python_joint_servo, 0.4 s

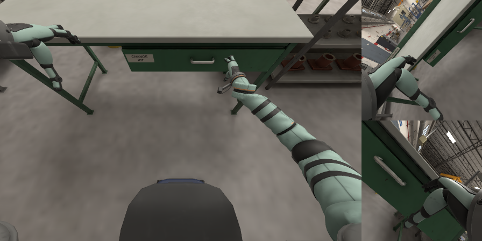R joints 50 42 -32 87 -7 -43 82, 740 -231 99, 66 1 -75, 75 1 66, 81, tips 12 -12 103, 19 89 104, 3 87 106. L joints 61 79 -4 135 115 -125 103, 490 266 336, 9 0 -100, -100 -2 -9, 81, tips 13 31 89, 18 -110 90, 3 -110 91. Torso joints 95. Base. Head 0 45. Camera 246 0 548, 42 0 -91, 0 -100 0
right.servo_j([0.869, 0.739, -0.567, 1.517, -0.127, -0.748, 1.440])
right.gripper.move(0.081)
right.move_thumb(0.012, -0.012, 0.103)
right.move_index(0.019, 0.089, 0.104)
right.move_middle(0.003, 0.087, 0.106)
left.servo_j([1.065, 1.386, -0.062, 2.354, 2.005, -2.180, 1.799])
left.gripper.move(0.081)
left.move_thumb(0.013, 0.031, 0.089)
left.move_index(0.018, -0.110, 0.090)
left.move_middle(0.003, -0.110, 0.091)
torso.move(0.095)
base.move(0.000, 0.000, 0.000)
head.move(-0.001, 0.785)

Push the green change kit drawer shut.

right.servo_j([0.854, 0.874, -0.585, 1.752, 0.193, -0.974, 1.396])
right.move_thumb(0.012, -0.012, 0.102)
right.move_index(0.018, 0.090, 0.104)
right.move_middle(0.003, 0.089, 0.105)
left.servo_j([1.062, 1.383, -0.064, 2.354, 2.001, -2.180, 1.798])
left.move_thumb(0.012, 0.032, 0.089)
left.move_middle(0.004, -0.110, 0.091)
